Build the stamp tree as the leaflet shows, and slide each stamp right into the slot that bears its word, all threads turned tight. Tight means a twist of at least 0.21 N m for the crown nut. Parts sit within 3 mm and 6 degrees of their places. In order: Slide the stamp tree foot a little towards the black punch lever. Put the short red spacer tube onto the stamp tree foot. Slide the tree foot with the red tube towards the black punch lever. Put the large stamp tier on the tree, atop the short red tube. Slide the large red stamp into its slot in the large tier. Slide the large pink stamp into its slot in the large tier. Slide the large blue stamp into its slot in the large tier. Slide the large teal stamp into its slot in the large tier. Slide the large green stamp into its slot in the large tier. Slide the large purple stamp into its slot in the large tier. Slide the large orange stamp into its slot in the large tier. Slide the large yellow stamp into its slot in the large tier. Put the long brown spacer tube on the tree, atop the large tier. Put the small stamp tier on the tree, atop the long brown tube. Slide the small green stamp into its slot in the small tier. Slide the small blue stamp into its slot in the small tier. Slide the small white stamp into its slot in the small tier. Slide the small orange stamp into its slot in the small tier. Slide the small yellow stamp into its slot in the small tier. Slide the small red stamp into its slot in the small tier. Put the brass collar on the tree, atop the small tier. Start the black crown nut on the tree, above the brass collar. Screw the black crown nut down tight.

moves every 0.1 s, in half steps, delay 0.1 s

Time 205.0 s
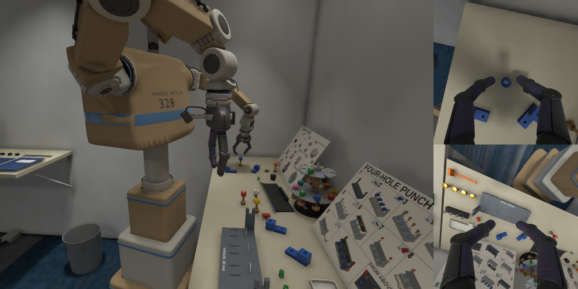C515 R500548383500600500471500596038t500473646i500527647e460461350 L538605601492592539598500521038t500528646i500473646e511502591

hold
L497496497
L497494494
hold
L498496496
hold
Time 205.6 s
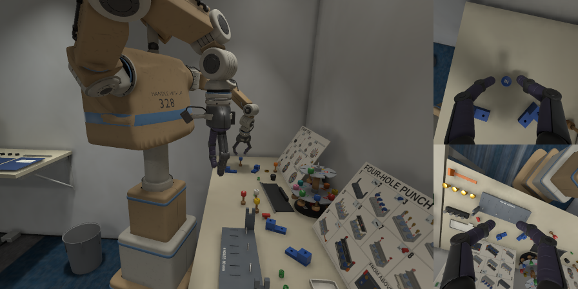C515 R500548383500600500471500596038t500473646i500527647e460461351 L538605600492592539598500521038t500528646i500473646e511502591

hold
L500514494
L501530490501500501500
L501536493
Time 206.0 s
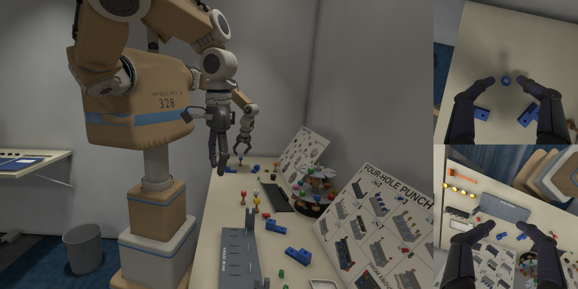C515 R500548383500600500471500596038t500473646i500527647e460461351 L538606600492592539598500521038t500528646i500473646e512502590

L498530496e512524484
L497516497e504518493
L497504497
hold
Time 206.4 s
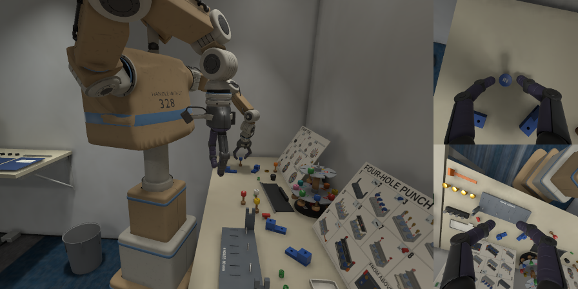C515 R500548383500600500471500596038t500473646i500527647e460461351 L538613599491591540598500521038t500528646i500473646e515507587

hold
hold
Lt500496500i500505500
L497498500
Lt500496500i500505500
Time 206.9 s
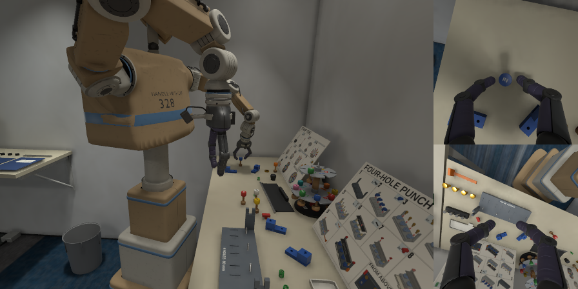C515 R500548383500600500471500596038t500473646i500527647e460461351 L538613599491591540598500521037t500527646i500474646e515507587

Lt500496500i500505500
Lt500496500i500505500
Lt500496500i500505500
Lt500496500i500505500
